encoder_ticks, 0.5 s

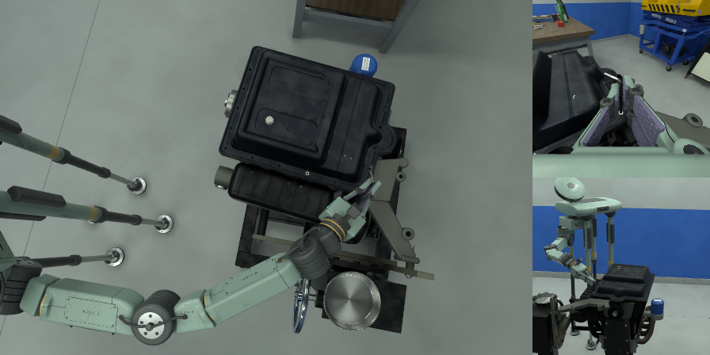R joints -39 91 -77 44 -67 35 -34, 515 830 1021, -19 92 -33, 98 20 0, 4. Torso joints 617. Camera 476 552 1885, -14 9 -99, 56 83 0
1599,3079,1177,2549,1285,2442,1664,4,617

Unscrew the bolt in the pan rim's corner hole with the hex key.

1629,3229,880,2716,978,2250,2321,0,617
